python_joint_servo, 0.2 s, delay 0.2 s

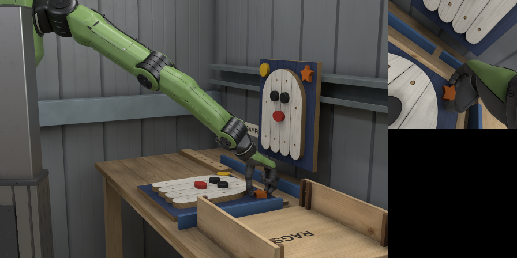R joints -43 55 23 24 104, -26 -762 34, 0 -2 -100, 45 -89 2, 45, tips 15 17 124, 24 77 125, 6 77 126, -10 40 62. Torso joints 869. Base. Camera -1381 -568 486, 98 0 -19, 0 -100 0
arm.servo_j([-0.752, 0.961, 0.406, 0.418, 1.810])
arm.gripper.move(0.045)
arm.move_thumb(0.015, 0.017, 0.124)
arm.move_index(0.024, 0.077, 0.125)
arm.move_middle(0.006, 0.077, 0.126)
arm.move_ring(-0.010, 0.040, 0.062)
torso.move(0.869)
base.move(0.000, 0.000, 0.000)

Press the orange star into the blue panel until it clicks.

arm.servo_j([-0.745, 0.957, 0.399, 0.421, 1.803])
arm.gripper.move(0.048)
arm.move_thumb(0.015, 0.016, 0.124)
arm.move_index(0.024, 0.078, 0.125)
arm.move_middle(0.006, 0.077, 0.125)
arm.move_ring(-0.010, 0.040, 0.066)
torso.move(0.874)
